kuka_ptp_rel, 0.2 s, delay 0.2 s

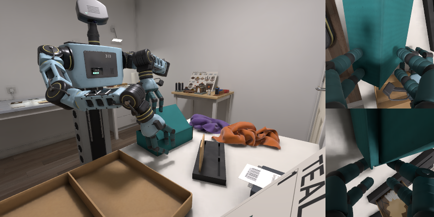R joints 52 12 -39 56 53 -71 -58, 649 -85 50, 28 40 -87, 11 89 45, 19, tips 18 -18 131, 19 17 131, -19 19 131, -19 -18 131. L joints 78 10 -77 82 64 -92 -119, 526 -26 155, 24 -3 -97, 96 -12 24, 50, tips 19 33 131, 19 -33 131, -19 -33 131, -19 32 131. Torso joints 692. Base. Camera 978 -492 331, -62 74 -25, 77 64 -1

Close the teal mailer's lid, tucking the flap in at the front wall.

R: PTP_REL {A1 0.04, A2 -0.04, A3 0.00, A4 -0.10, A5 0.01, A6 0.02, A7 -0.04}
R: GRIP(18.9)
L: PTP_REL {A1 -1.21, A2 -0.08, A3 -0.84, A4 -0.60, A5 -0.99, A6 1.43, A7 -0.09}
L: GRIP(49.3)
